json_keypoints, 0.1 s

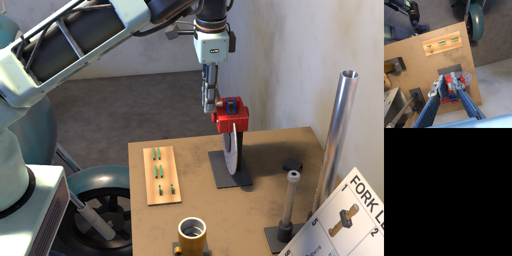R 403 -342 212, 0 1 -100, 98 21 0, 19. Base. Camera -498 -380 810, 80 7 -60, 8 -100 -1
{"arm": {"points": [403.2, -343.3, 332.2, 383.5, -346.1, 212.3, 421.7, -338.1, 212.2]}, "base": [0.0, 0.0, 0.000]}

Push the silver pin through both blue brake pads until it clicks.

{"arm": {"points": [404.0, -346.3, 332.2, 384.3, -349.2, 212.3, 422.5, -341.1, 212.2]}}
